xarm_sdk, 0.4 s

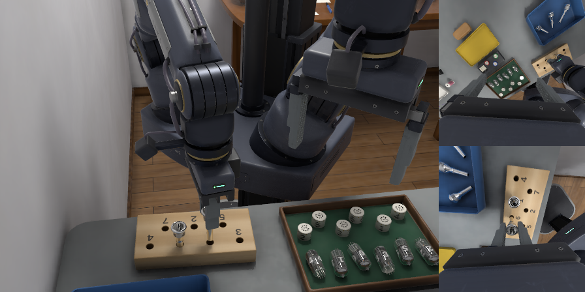R 400 166 96, 0 0 -100, -65 -76 0, 25. L 399 356 296, 0 0 -100, 0 -100 0, 110. Camera 816 463 605, -67 -45 -59, -55 83 0
right.set_servo_cartesian([399.9, 166.5, 95.7, 179.9, -0.2, -40.3])
right.set_gripper_position(191)
left.set_servo_cartesian([398.6, 356.5, 295.6, 179.9, 0.1, 0.0])
left.set_gripper_position(850)

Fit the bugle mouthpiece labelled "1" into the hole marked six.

right.set_servo_cartesian([399.7, 166.0, 83.6, 179.9, -0.2, -40.3])
right.set_gripper_position(90)
left.set_servo_cartesian([398.6, 356.4, 295.7, 180.0, 0.1, 0.0])
